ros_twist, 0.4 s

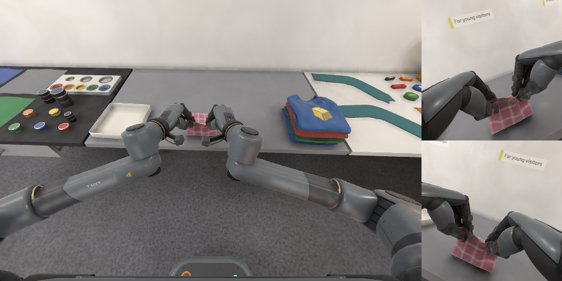R 560 3 875, 45 39 -81, 88 -4 47, 0, tips 15 39 124, 24 50 125, 6 51 126, -13 47 121. L 566 73 875, 42 -42 -80, -87 4 -48, 0, tips 17 -36 124, 24 -51 125, 6 -51 126, -13 -48 121. Base. Head 0 50. Camera 127 0 1294, 64 0 -77, 0 -100 0

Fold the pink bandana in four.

right_twist: {linear: {x: 0.060, y: -0.001, z: 0.008}, angular: {x: 0.00, y: 0.46, z: 0.00}}
right_gripper: {position: 0.000}
right_thumb: {thumb_x: 0.000, thumb_y: 0.000, thumb_z: 0.000}
right_index: {index_x: 0.000, index_y: 0.000, index_z: 0.000}
right_middle: {middle_x: 0.000, middle_y: 0.000, middle_z: 0.000}
right_ring: {ring_x: 0.000, ring_y: 0.000, ring_z: 0.000}
left_twist: {linear: {x: 0.061, y: 0.002, z: 0.008}, angular: {x: 0.02, y: 0.45, z: -0.01}}
left_gripper: {position: 0.000}
left_thumb: {thumb_x: 0.000, thumb_y: 0.000, thumb_z: 0.000}
left_index: {index_x: 0.000, index_y: 0.000, index_z: 0.000}
left_middle: {middle_x: 0.000, middle_y: 0.000, middle_z: 0.000}
left_ring: {ring_x: 0.000, ring_y: 0.000, ring_z: 0.000}
cmd_vel: {linear: {x: 0.000, y: 0.000}, angular: {z: 0.000}}
head: {pan: 0.00, tilt: 0.00}
